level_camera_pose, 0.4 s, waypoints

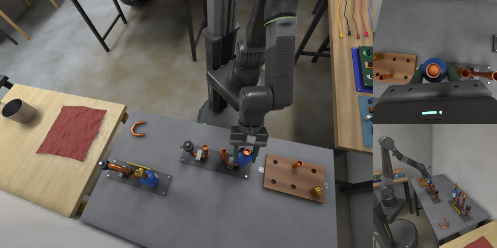R 114 629 165, -6 86 -51, -99 -1 11, 51. Base. Camera 1592, -13 89 44, 99 14 0
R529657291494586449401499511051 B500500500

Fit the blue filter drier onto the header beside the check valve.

R529661291494586449401499511041
